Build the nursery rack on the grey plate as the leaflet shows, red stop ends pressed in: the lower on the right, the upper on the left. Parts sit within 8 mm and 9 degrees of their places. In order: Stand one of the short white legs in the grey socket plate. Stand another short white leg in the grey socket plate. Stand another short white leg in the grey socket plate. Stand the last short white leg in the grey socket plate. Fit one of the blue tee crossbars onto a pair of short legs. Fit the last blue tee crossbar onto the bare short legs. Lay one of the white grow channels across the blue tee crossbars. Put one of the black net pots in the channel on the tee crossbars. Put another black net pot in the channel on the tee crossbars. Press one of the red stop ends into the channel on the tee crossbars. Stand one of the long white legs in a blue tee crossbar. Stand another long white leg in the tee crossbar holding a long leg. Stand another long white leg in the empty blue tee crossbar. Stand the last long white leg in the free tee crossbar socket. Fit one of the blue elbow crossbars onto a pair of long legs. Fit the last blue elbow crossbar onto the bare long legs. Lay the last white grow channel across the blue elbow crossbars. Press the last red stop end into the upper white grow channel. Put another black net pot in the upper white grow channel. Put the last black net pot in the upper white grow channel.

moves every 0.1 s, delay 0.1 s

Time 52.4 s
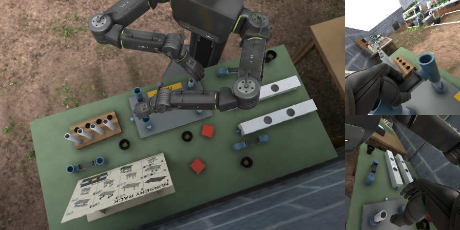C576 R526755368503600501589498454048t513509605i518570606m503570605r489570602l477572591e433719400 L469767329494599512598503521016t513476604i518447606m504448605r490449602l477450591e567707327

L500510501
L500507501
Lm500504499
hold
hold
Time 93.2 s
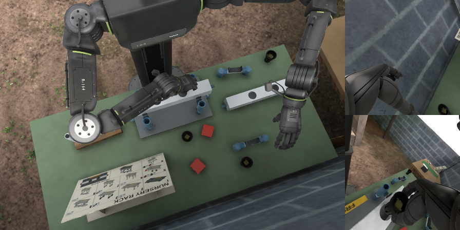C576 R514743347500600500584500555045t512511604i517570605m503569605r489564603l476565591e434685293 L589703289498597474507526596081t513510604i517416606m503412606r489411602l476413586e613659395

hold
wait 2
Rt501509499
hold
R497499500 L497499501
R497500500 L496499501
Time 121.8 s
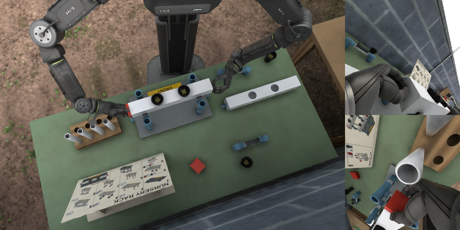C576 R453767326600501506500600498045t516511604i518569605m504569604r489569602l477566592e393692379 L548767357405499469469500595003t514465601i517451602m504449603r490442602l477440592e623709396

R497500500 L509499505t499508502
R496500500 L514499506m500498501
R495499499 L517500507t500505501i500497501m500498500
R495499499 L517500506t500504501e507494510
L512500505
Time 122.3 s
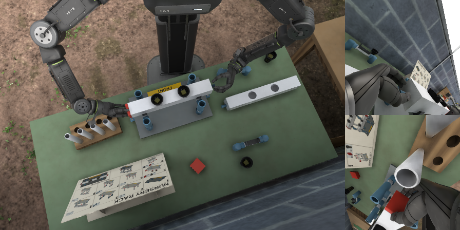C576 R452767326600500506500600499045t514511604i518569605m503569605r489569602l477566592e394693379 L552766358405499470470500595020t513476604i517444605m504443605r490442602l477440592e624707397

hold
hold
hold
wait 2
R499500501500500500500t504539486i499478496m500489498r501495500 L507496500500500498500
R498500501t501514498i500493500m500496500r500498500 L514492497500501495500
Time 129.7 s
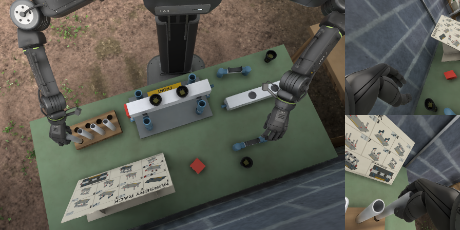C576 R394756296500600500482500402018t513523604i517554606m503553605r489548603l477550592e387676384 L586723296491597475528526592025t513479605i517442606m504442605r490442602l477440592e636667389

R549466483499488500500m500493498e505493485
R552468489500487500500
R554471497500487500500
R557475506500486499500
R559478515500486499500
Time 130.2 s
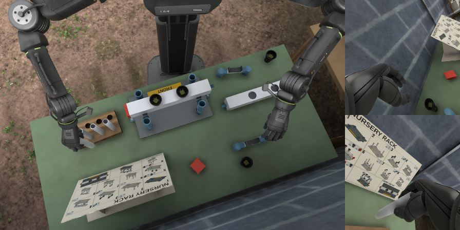C576 R414743289499600499499499400017t513523604i517554605m503553605r489547603l477549592e388673379 L587724295491597475528526592025t513479605i517442606m504442605r490442602l477440592e636667389

R559481522500485500500
R559484527500485500500
R558486530500484500500
R558487532500484500500
R558488533501484499500
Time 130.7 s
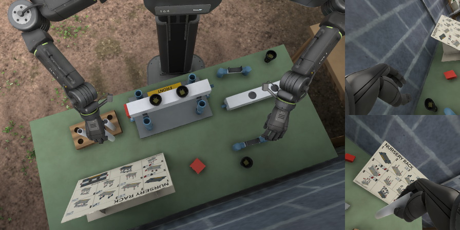C576 R439735297499600499520499402017t513523604i517554605m503553605r489547603l477549592e388673378 L587723295491597475528526592025t513479605i517442606m504442605r490442602l477440592e636667389

R558487533501483499500e506498487
R558487532501483499500
R554488529501483500500
R549490526501485500500
R538496520501488500500
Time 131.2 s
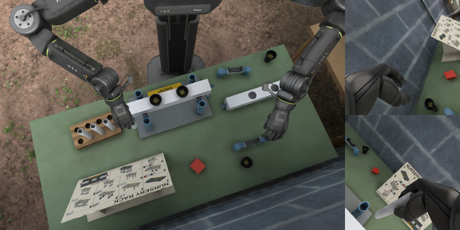C576 R463730310499600499543499410017t513523604i517554605m503553605r489547603l477549592e391673373 L587723295491597475528526592025t513479605i517442606m504442605r490442602l477440592e636667389

R525503514501491500500
R514507509
R506506505
R502503503500499499500t501516495i500488496m501495498
Rt501513496i500489497m501496498
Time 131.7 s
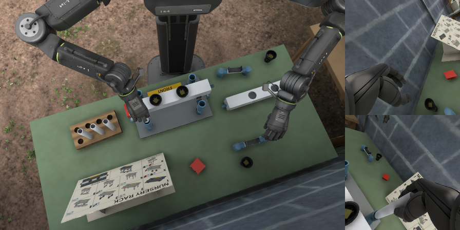C576 R474731315499600500554501416017t513523604i517554605m503553605r489547603l477549592e394675368 L587724295491597475528526592025t513479605i517442606m504442605r490442602l477440592e636667389

hold
hold
Ri500490497
L499499501
R498499500
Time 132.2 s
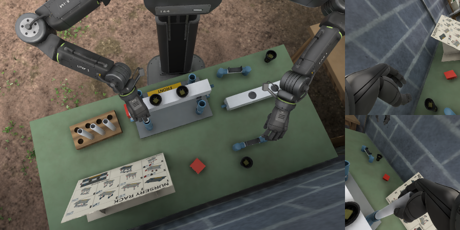C576 R474731316500600500554500416018t513523604i518554606m503553605r489547603l477549592e394675368 L587723295491597475528526592025t513479605i517442606m504442605r490442602l477440592e636667389

hold
hold
hold
hold
R500502501499500499500
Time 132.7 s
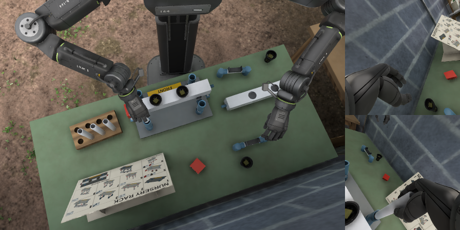C576 R474731315500600500554500416018t513523604i518554606m504553605r489547603l477549592e394675368 L587723295491597475528526592025t513479605i517442606m504442605r490442602l477440592e636667389

R499504501
R499507501499500498500
R499509501499500499500
R499511501
R500510501
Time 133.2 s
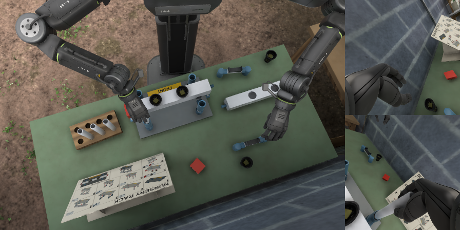C576 R473733315501600499554498416018t513523604i518554606m504553605r489547603l477549592e394676369 L587723295491597475528526592025t513479605i517442606m504442605r490442602l477440592e636667389

R500507501
hold
hold
Rt502514496m500496499
hold
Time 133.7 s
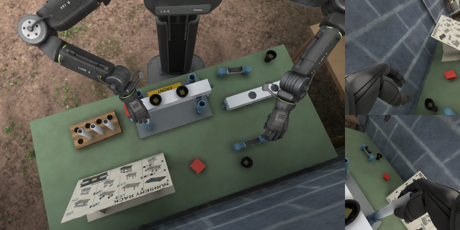C576 R474736315501600499554498416018t513523604i518554606m504553605r489547603l477549592e394677369 L587723295491597475528526592025t513479605i517442606m504442605r490442602l477440592e636667389

hold
R500505501
R500510501
R500514501
R499514502
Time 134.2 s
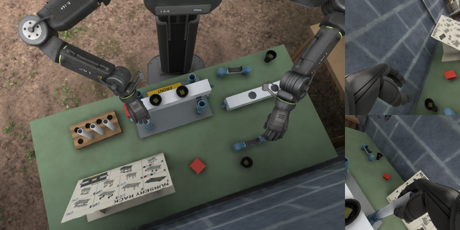C576 R474738315501600499554498416018t513523604i518554606m503553605r489547603l477549592e394678369 L587723295491597475528526592025t513479605i517442606m504442605r490442602l477440592e636667389

R499510502
hold
hold
hold
Rt502510498i499492498m500497499
R500498501t501504499i500497499m500499499
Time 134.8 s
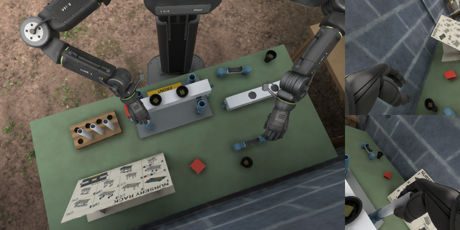C576 R473741315501600499554498416018t513523604i518554606m503553605r489547603l477549592e395679369 L587723295491596475528526592025t513479605i517442606m504442605r490442602l477440592e636667389

R500489501t500499500i500501500m500501500r500501500l500501500
R500479501t500499500i500501500m500502500r500502500l500502500
R500466501t500498500i500502500m500502500r500503500l500503500
R499460501t500498500i500502500m500503500r500503500l500503500
R492467500t500495500i500506500m500507500r500507500l500507500
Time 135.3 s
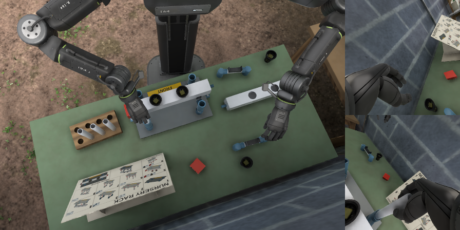C576 R473734315501600499554498416023t513520604i518556606m503555605r489549602l477551592e394677369 L587723295491597475528526592025t513479605i517442606m504442605r490442602l477440592e636667389

R483480498t500490500i500511500m500511500r500515500l500517500
R468498494t500487500i499514499m500514500r500519500l500518501e488490519
R456512491t500491500l500513500e486491524
R445522490r500510499l500506499
R439525490l500504499
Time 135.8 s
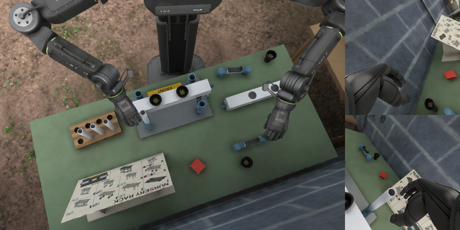C576 R463730313501600499554498416050t513508604i518571605m503570605r489569603l477570592e390672375 L587723295491597475528526592025t513479605i517442606m504442605r490442602l477440592e636667389

R435522491500500501500
R433518492l500502500
R432514492
R431513491500500501500
R432515490
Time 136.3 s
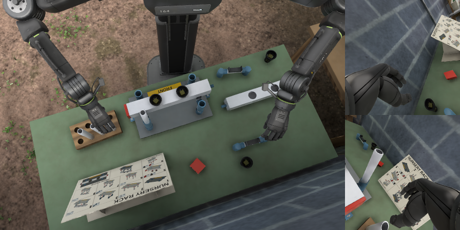C576 R436738309501600499554499416052t513507604i518572605m503571605r489572602l477574592e385670387 L586723295491596475528526592025t513479605i517442606m504442605r490442602l477440592e636667389

R434517488500500501500
R438520487
R444521488500500501500
R458522491
R473520495
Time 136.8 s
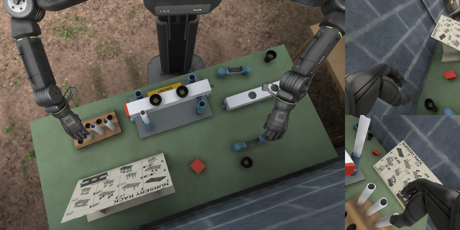C576 R409746304501600500554500416052t513507604i518572605m503571605r489572602l477574592e384671389 L586723295491597475528526592025t513479605i517442606m504442605r490442602l477440592e636667389

R487514498
hold
hold
R501500501500500501500
hold
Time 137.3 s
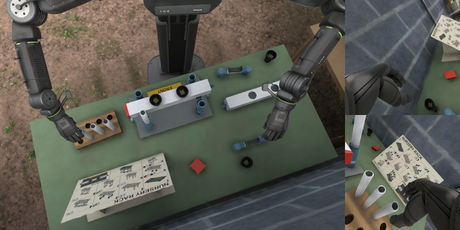C576 R404751303500600500554500416052t513507604i518572605m503571605r489572602l477574592e385674387 L586723295491597475528526592025t513479605i517442606m504442605r490442602l477440592e636667389

hold
hold
R501505501t500506500i500494500m500495500r500495500l500495500
R501512500
R501524500i500494500m500495500r500495500
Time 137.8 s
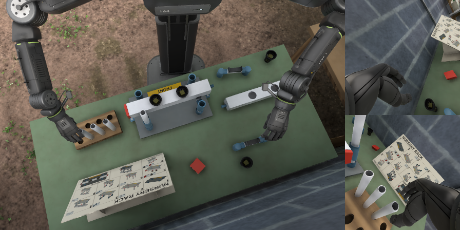C576 R404752302499600500554500416047t513509604i518569605m503569605r489570602l477571592e385674387 L586723295491597475528526592025t513479605i517442606m504442605r490442602l477440592e636667389

R500532500500501500500t499504500i500495500m500495500r500495500l500496500
R500539501t499504500i500495500m500495500r500495500l500496500e509516484
R500539501i500496500m500495500r500495500l500496500
R500528501t500504500i500496500m500495500r500495500l500496500
Rt500504500i500496500m500495500r500495500l500496500
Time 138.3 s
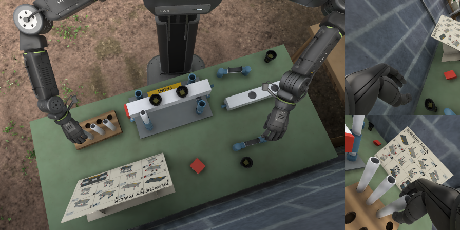C576 R405766302500600500554500416033t512516604i517562605m503561605r489562602l477565592e388679382 L586723295491597475528526592025t513479605i517442606m504442605r490442602l477440592e636667389

Rt500504500i500496500m500495500r500495500l500496500
Rt500504500i500496500m500495500r500496500l500496500
Rt500504500i500496500m500495500r500496500l500496500
Rt500504500i500496500m500495500r500496500l500495500
Rt500505500i500496500m500494500r500496500l500495500
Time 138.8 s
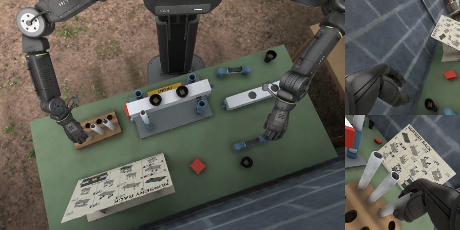C576 R405768302499600500554500416021t513521605i517556605m503554606r489556602l477559592e389681381 L586723295491597475528526592025t513479605i517442606m504442605r490442602l477440592e636667389

Rt500502499i500501500m500499499r500494500l500494500
R501499501t501510497i500497499m500498498l500494500
Rt501518495i500493498m501496498
Rt501515496
Ri500492498m501494498
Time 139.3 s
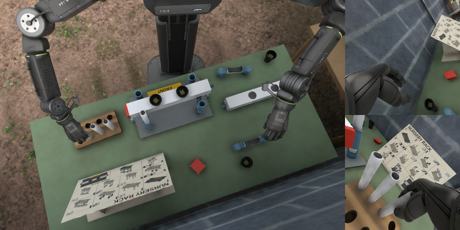C576 R405768302499600500554500416018t513524604i518556605m503554606r489549602l477551592e389681381 L586723295491597475528526592025t513479605i517442606m504442605r490442602l477440592e636667389

Ri499491497m500493497r500499500
hold
Rt501514496i499491497
R501493501t501515496
R501484501
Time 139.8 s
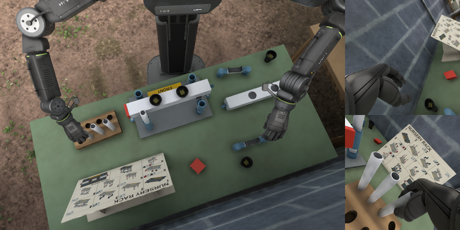C576 R405768302499600500554500416018t513524604i518555605m503553605r489548602l477550592e389681381 L586723295491597475528526592025t513479605i517442606m504442605r490442602l477440592e636667389

R501470502500498500500t501516495i500490497
R501458505500495500500
R503450511500491500500t501517494
R505449520501488500500t501519494i499489497m501493498
R508452531501485500500
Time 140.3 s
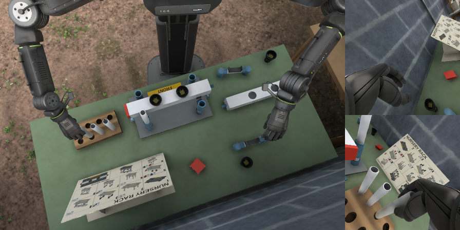C576 R405754304499600500559500419017t513524604i518555605m503553605r489548602l477550592e386675385 L586723295491597475528526592025t513479605i517442606m504442605r490442602l477440592e636667389

R511457542501483500500m501492497
R516462549501481499500i499488496
R522466551501480499500
R531469549501480499500
R539472544501480499500
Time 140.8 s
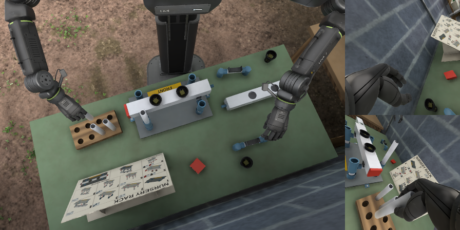C576 R411737321499600500577501437017t513524604i518555605m503553606r489548602l477550592e382666400 L586723295491597475528526592025t513479605i517442606m504442605r490442602l477440592e636667389

R547475538501479499500
R554477533501478499500
R560480530501477499500
R563483528501477499500
R564488527501476499500
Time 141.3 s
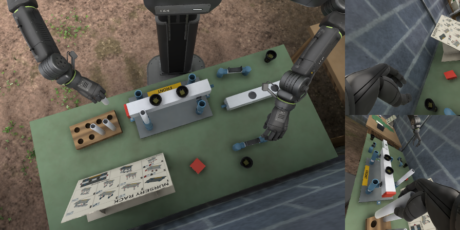C576 R432728336499600501593501463017t513524604i518555605m503553606r489548602l477550592e381663407 L586723295491597475528526592025t513479605i517442606m504442605r490442602l477440592e636667389

R564493526500476499500
R562499525500477499500
R557504523500478499500
R546509519500482499500
R531513513500486499500e506511473
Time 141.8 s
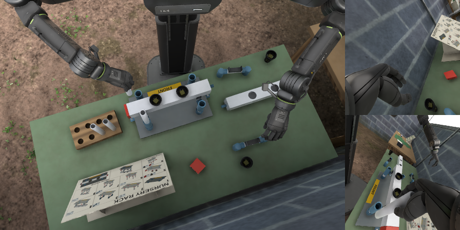C576 R457727345499600500600501495017t513524604i518555605m503553606r489548602l477550592e382667396 L586723295491597475528526592025t513479605i517442606m504442605r490442602l477440592e636667389

R517512509500492499500e505506483
R507508505499496499500
hold
hold
hold
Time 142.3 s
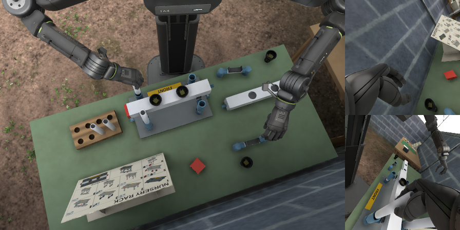C576 R463730348500600500600500504017t513524604i518555605m503553606r489548602l477550592e384670389 L586723295491597475528526592025t513479605i517442606m504442605r490442602l477440592e636667389

R500499500t502518494
hold
R499502499500500499500
R498505499500500498500
R497508500
R498510501
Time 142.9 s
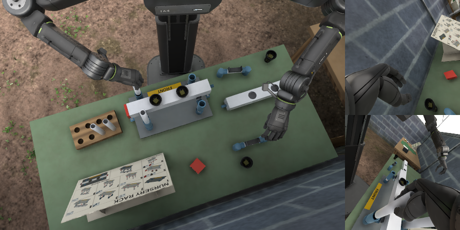C576 R463731347501600500600499504017t513524604i518555605m503553606r489548602l477550592e384670389 L587723295491597475528526592025t513479605i517442606m504442605r490442602l477440592e636667389

R499511501
R500511501
hold
hold
hold
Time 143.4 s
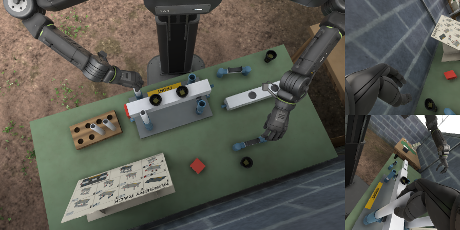C576 R463735347502600500600498504017t513524604i518555605m503553606r489548602l477550592e384671389 L586723295491597475528526592025t513479605i517442606m504442605r490442602l477440592e636667389

R500500501
hold
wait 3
R500504501
R500510502
R500514502
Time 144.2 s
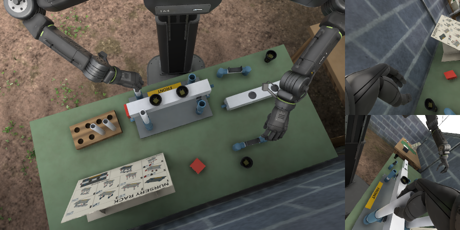C576 R463736347502600500600498504017t513524604i518555605m503553606r489548602l477550592e384671389 L586723295491597475528526592025t513479605i517442606m504442605r490442602l477440592e636667389

R500514501
R500510501
hold
hold
hold
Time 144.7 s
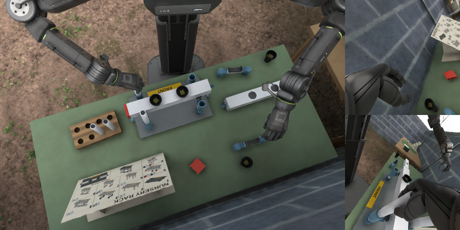C576 R463741347502600500600498504017t513524604i518555605m503553606r489548602l477550592e385673388 L586723295491597475528526592025t513479605i517442606m504442605r490442602l477440592e636667389

hold
Rt502517494
Rt501508498i499494499m500496499
R500497501t499500500i500501500m500501500
R500490501t500499500r500501500l500501500
R500481501t500499500i500502500m500502500r500502500l500502500
R500469501t500498500i500502500m500502500r500503500l500503500
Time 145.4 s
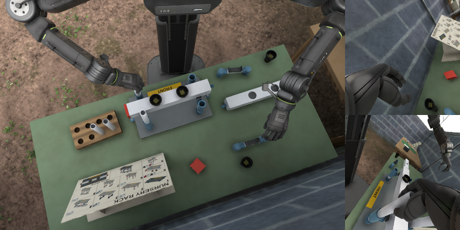C576 R463740347502600500600498504021t513522605i518557605m503555606r489548602l477550592e385673388 L586723295491597475528526592025t513479605i517442606m504442605r490442602l477440592e636667389

R499463500t500497500i500503500m500503500r500504500l500504500
R497467497500501500500t500492500i500508500m500510500r500511500l501511500
R493478492500504500500t500487500i500513500m500514499r500515501l500517500
R488496484500508500500t500488500i500512500m500513499r500518500l499516500
R481511475500511500500i500507500r500513500l500510500
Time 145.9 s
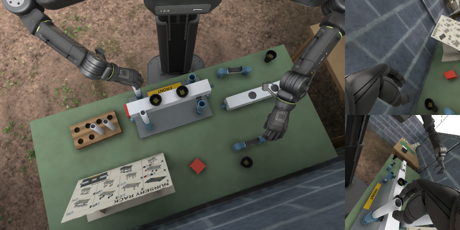C576 R462728346501600499600499503037t513515605i518565606m503564606r489559602l478562592e384669391 L587723295491596475528526592025t513479605i517442606m504442605r490442602l477440592e636667389

R473521467500514500500l500505500
R466524461500516501500
R459522459500516501500
R455519459500516501500
R452516459500515501500
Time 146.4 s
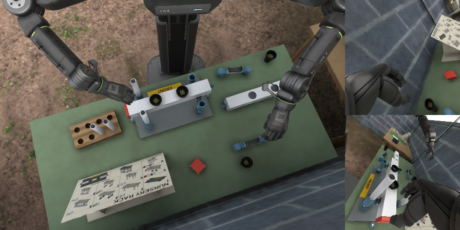C576 R451735332501600500599499484052t513507604i518572606m503572605r489572602l477573592e384670390 L586723295491597475528526592025t513479605i517442606m504442605r490442602l477440592e636667389

R450514460500515501500
R449515462499514501500
R450517464499513501500e504504488
R452520468499511501500
R457523473500509501500
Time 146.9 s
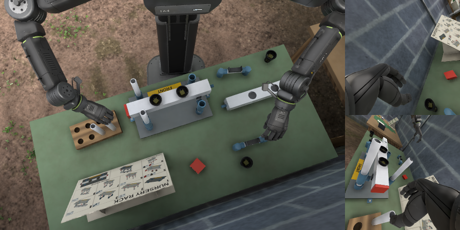C576 R431742316501600501593499464052t513507604i518572606m503572605r489572602l477573592e385672387 L586723295491597475528526592025t513479605i517442606m504442605r490442602l477440592e636667389

R468524481500507501500
R479522489
R489515496499503502500
R496507499
hold
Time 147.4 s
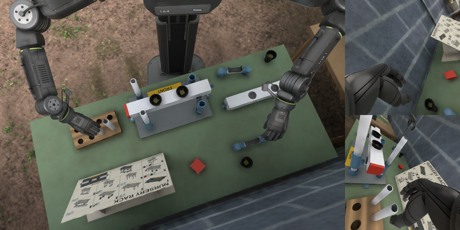C576 R418751308501600501589500455052t513507604i518572606m503572605r489572602l477573592e387676382 L586723295491597475528526592025t513479605i517442606m504442605r490442602l477440592e636667389

hold
R500500501500500500500
hold
hold
R501504501t500506500i499496500m500495500r500495500l500497499
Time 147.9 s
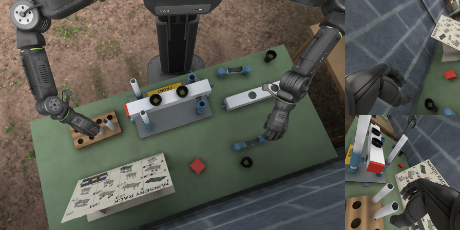C576 R417752307500600500589501454052t513507604i518572606m503572605r489572602l477573592e387676382 L586723295491597475528526592025t513479605i517442606m504442605r490442602l477440592e636667389

R501511501
R501522501i500496500m500495500r500495500
R501532501t500504500i500495500m500495500r500495500l499496500
R501539501t500504500i500495500m500495500r500495500l499494500
R500538501i500495500m500495500r500495500l500494500
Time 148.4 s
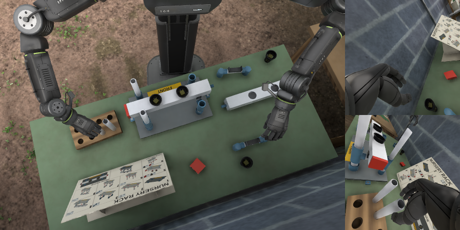C576 R418759307500600501589500454039t513513605i518566606m503565605r489565602l477568592e389679380 L586723295491597475528526592025t513479605i517442606m504442605r490442602l477440592e636667389

R500527502t500504500i500494500m500495500r500495500l500495500
R500514502499500500500t500504500i500494500m500495500r500495500l500494500
Rt499504500i500494500m500495500r500495500l500494500
Rt499504500i500494500m500495500r500495500l500495500
Rt500504500i500494500m500495500r500495500l500495500
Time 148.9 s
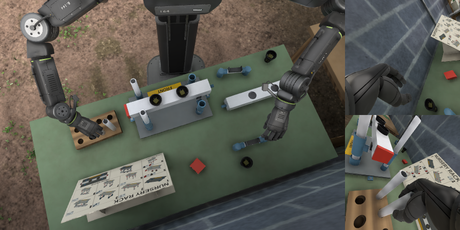C576 R418768308500600500589500455026t513519605i518557606m503557605r489558602l477559592e391684378 L586723295491597475528526592025t513479605i517442606m504442605r490442602l477440592e636667389

Rt500505500i500494500m500495500r500495500l500495500
Rt500501500i500498500m500495500r500495500l500495500
R501492501t501507498i500496498m500500499r500495500l500495500
R500482501t501515496i500492497m500499499
R502473500t502520494i499490496m500498498e494484504
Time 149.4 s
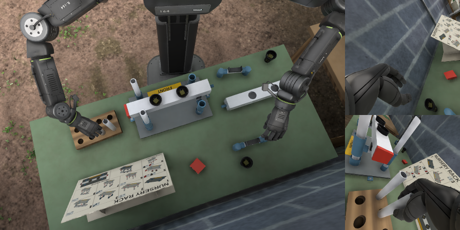C576 R418767308500600500589500455020t513521605i518553606m503553605r489550602l477552592e391684378 L586723295491597475528526592025t513479605i517442606m504442605r490442602l477440592e636667389

R504468499t502518495m500496499
R515469495t502518494i499487496m501494498r500498500l500498500
R528473491t502519494i500486496m501493498
R543480485
R555484481
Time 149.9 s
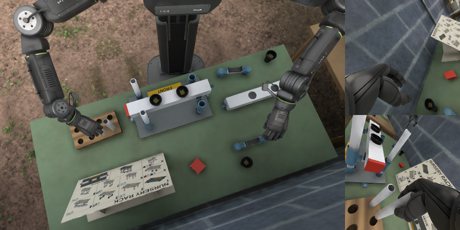C576 R423756305500600500589500454018t512523604i518554606m504554605r489547602l477549592e389679379 L586723295491597475528526592025t513479605i517442606m504442605r490442602l477440592e636667389

R561487479
R565487480500500499500e520501467
R565486483e521499467
R566486487e522497468
R566485493t503520493e522496470
